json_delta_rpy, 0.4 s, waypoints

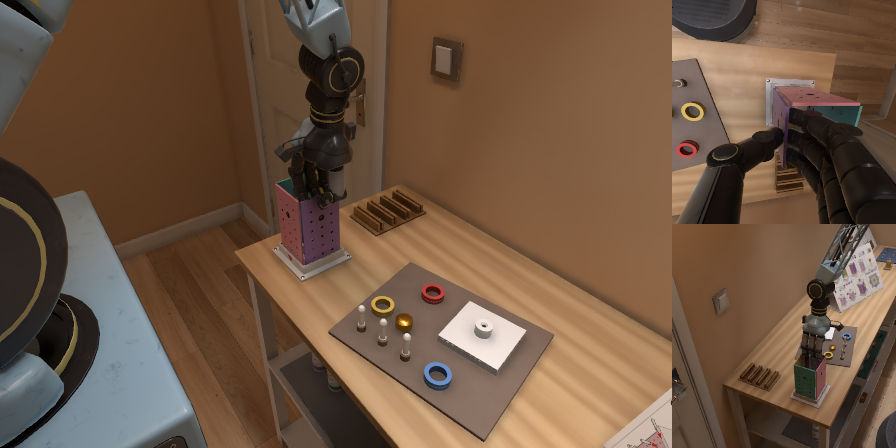R 568 344 1006, 0 19 -98, 0 98 19, 0, tips 0 -11 175, 30 10 178, 0 10 178, -30 10 178. Base. Camera 158 -308 1474, 46 68 -57, 81 -58 -3

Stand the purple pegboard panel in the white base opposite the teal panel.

{"arm": {"position": {"x": -0.9, "y": -0.6, "z": -2.3}, "rotation": {"roll": 0.6, "pitch": 0.0, "yaw": 0.0}, "thumb": {"thumb_x": 0.0, "thumb_y": 16.5, "thumb_z": -8.3}, "index": {"index_x": 0.0, "index_y": -10.0, "index_z": -4.4}, "middle": {"middle_x": 0.0, "middle_y": -10.4, "middle_z": -4.5}, "ring": {"ring_x": 0.0, "ring_y": -9.6, "ring_z": -4.1}}}
